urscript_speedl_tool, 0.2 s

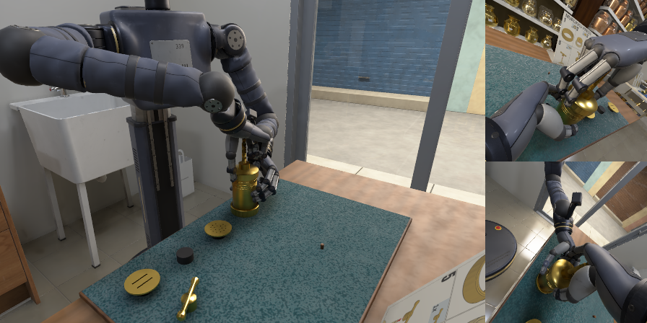R 0 294 656, 0 100 1, 61 -1 80, 60, tips 15 8 125, 24 83 125, 6 84 125, -10 41 57, -22 41 52. L 3 350 658, -61 41 -68, -74 0 67, 51, tips 16 -14 124, 24 -80 125, 6 -80 125, -11 -43 56, -22 -42 51. Camera 1214, 0 39 92, 100 1 0

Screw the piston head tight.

speedl(in_tool([0.000, 0.000, 0.000, 0.03, -0.05, 1.48]), a=5) # right
rq_move(134) # right
set_thumb([0.000, 0.000, 0.000]) # right
set_index([0.000, 0.000, 0.000]) # right
set_middle([0.000, 0.000, 0.000]) # right
set_ring([0.000, 0.006, -0.004]) # right
set_little([0.000, 0.000, 0.000]) # right
speedl(in_tool([0.000, 0.000, 0.000, 0.00, 0.00, 0.00]), a=5) # left
rq_move(160) # left
set_thumb([0.000, 0.000, 0.000]) # left
set_index([0.000, 0.000, 0.000]) # left
set_middle([0.000, 0.000, 0.000]) # left
set_ring([0.000, 0.000, 0.000]) # left
set_little([0.000, 0.000, 0.000]) # left
